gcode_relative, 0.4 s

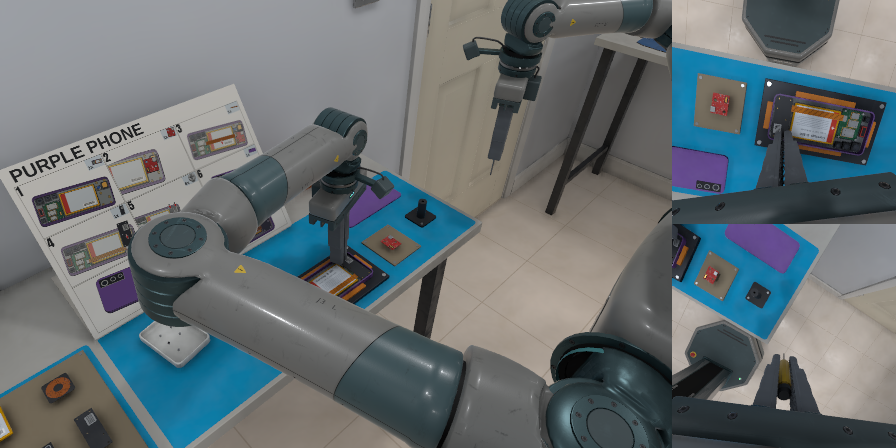R 462 -287 999, 0 0 -100, 37 -93 0, 14. L 558 57 880, 0 0 -100, -31 95 0, 3. Base. Camera 83 537 1545, 53 -53 -66, -70 -71 0

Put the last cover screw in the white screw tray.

T1 G91 G1 X0.0 Y0.0 Z0.0 A0.0 B0.0 C0.0 S0.1
T2 G91 G1 X0.7 Y-0.5 Z4.0 A0.0 B0.0 C0.0 S4.4
